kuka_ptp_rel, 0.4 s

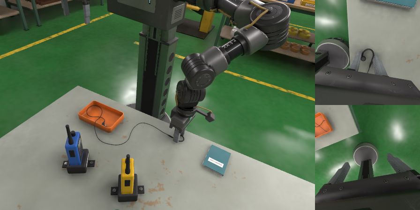R joints 120 21 -94 135 -74 24 -154, 365 -126 282, 0 0 -100, 0 -100 0, 110. L joints 93 60 -124 104 -59 -6 41, 438 449 12, 0 0 -100, 100 -2 0, 35. Torso joints 742. Camera 965 610 599, -68 -35 -64, -53 84 11

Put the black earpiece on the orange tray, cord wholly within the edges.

R: PTP_REL {A1 0.06, A2 0.19, A3 0.09, A4 0.35, A5 0.06, A6 -0.02, A7 0.21}
L: PTP_REL {A1 3.54, A2 0.36, A3 1.45, A4 5.62, A5 -4.47, A6 0.00, A7 5.04}
L: GRIP(27.7)
